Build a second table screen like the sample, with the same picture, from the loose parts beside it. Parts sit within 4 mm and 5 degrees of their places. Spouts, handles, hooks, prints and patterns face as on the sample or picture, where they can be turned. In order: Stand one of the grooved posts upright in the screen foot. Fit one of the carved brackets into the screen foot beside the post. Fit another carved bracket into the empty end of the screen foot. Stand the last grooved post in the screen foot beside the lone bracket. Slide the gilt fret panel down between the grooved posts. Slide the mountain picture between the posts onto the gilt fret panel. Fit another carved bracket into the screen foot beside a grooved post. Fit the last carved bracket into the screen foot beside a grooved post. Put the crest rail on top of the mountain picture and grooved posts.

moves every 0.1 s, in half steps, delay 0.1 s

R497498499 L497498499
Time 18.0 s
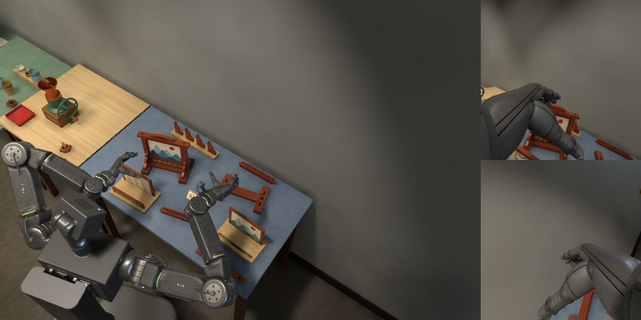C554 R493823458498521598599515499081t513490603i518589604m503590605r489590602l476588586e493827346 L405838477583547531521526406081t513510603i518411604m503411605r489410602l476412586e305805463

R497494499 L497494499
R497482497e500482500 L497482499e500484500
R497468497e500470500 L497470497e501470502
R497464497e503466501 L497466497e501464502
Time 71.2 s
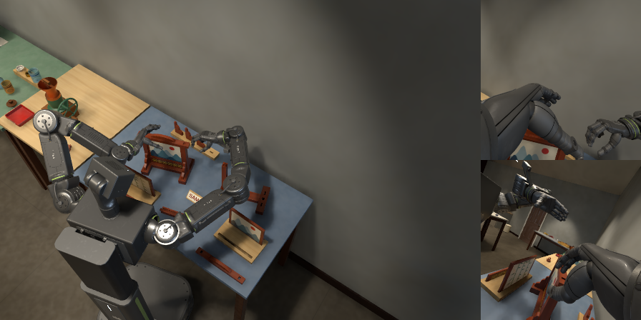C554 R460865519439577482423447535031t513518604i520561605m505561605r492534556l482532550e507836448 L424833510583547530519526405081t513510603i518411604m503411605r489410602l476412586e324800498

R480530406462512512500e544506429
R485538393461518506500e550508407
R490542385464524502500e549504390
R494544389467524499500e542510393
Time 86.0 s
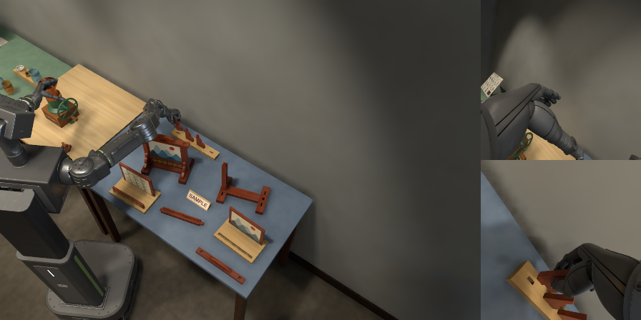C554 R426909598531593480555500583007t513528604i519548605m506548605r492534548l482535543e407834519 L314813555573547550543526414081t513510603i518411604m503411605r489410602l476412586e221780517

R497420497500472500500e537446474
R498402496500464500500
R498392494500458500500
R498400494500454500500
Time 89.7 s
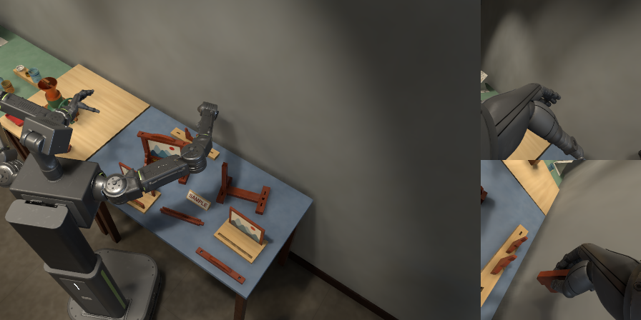C554 R477872572529593522441499581007t513528604i519548605m506548605r491535547l482535543e473823469 L363813537576547545536526411081t513510603i518411604m503411605r489410602l476412586e271780505

R498498496 B481438484
B480436484
B480435484
B480436484
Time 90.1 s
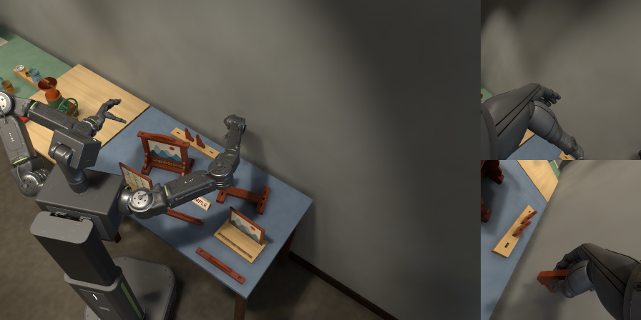C554 R510873553530593521445499583007t513528604i519548605m506548605r491535547l482535543e501823450 L393813523578547541532526409081t513510603i518411604m503411605r489410602l476412586e300780496

B480436483
B481437484
B481438485
B482441485
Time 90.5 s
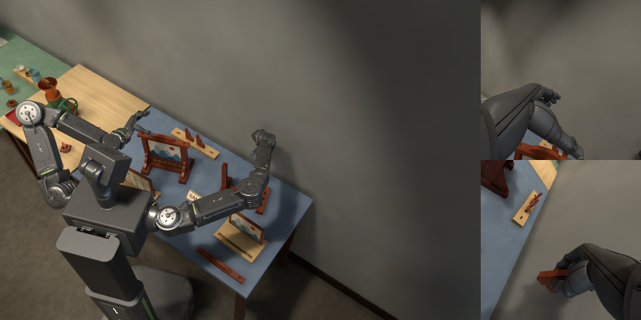C554 R542873532531593520449499586007t513528604i519548605m506548605r491535547l482535543e527823430 L424813508580547537528527408081t513510603i518411604m503411605r489410602l476412586e329780485

B483443485
B484447486
B485450488
B486455489
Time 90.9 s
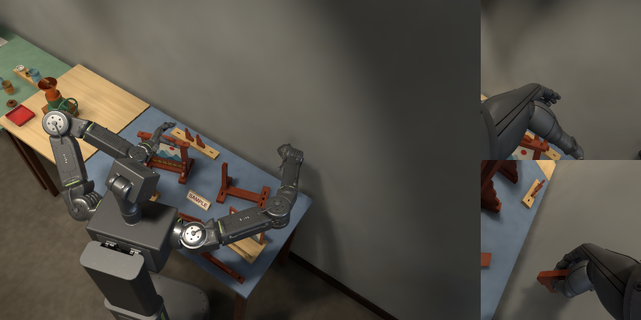C554 R569873512532593518453499588007t513528604i519548605m506548605r491535547l482535543e549823412 L450813493582547534524527406081t513510603i518411604m503411605r489410602l476412586e353780475

B487459490
Ri499492497m498491496r500501499 B489465491
B491470492
B493476494
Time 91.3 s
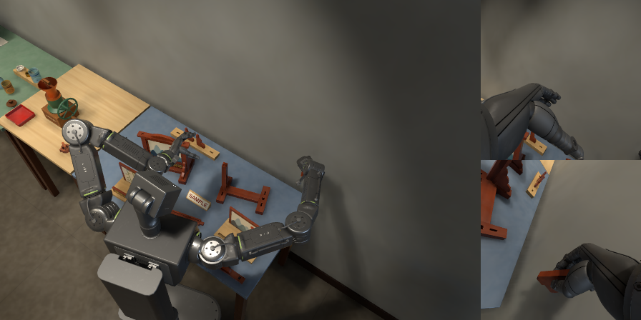C554 R587873497533593517455499589007t513528604i520548605m505548605r491536547l482535543e563823399 L468813482582547531521527406081t513510603i518411604m503411605r489410602l476412586e369780467

B495481496
B497487497
B498494498
hold
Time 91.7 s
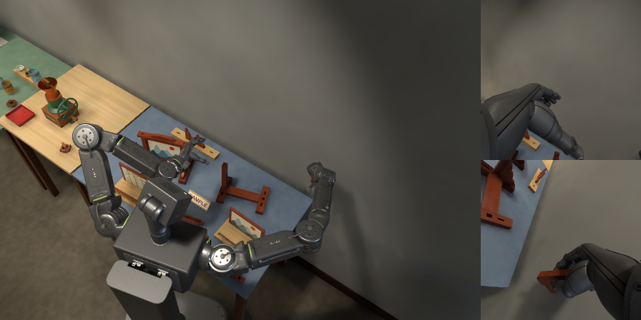C554 R595873491533593517456499590007t513528604i520548605m504548605r491536547l482535543e569823394 L476813477583547530520526406081t513510603i518411604m503411605r489410602l476412586e375780465

hold
hold
hold
hold
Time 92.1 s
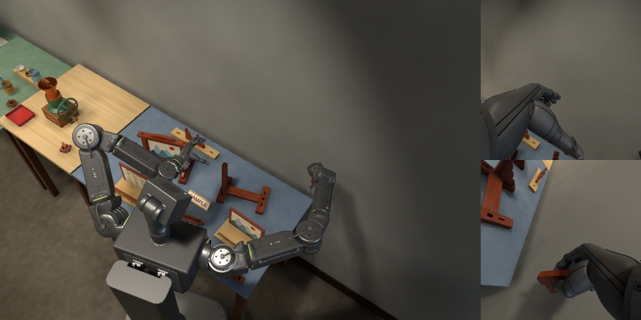C554 R594872491533593517456499590007t513528604i520548605m504548605r491536547l482535543e569823394 L475813478583547530520526406081t513510603i518411604m503411605r489410602l476412586e375780465

hold
hold
hold
R487502499500496500500
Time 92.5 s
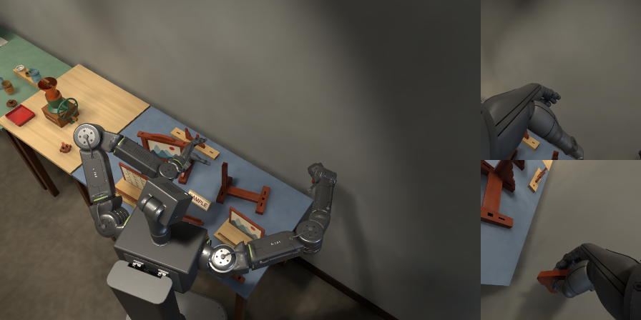C554 R595873491533593517456499590007t513528604i520548605m504548605r491536547l482535543e569823394 L476813477583547530520526406081t513510603i518411604m503411605r489410602l476412586e375780465

R477510501500492500500
R458524505500482500500
R442536507500474500500
R424548511499466498500
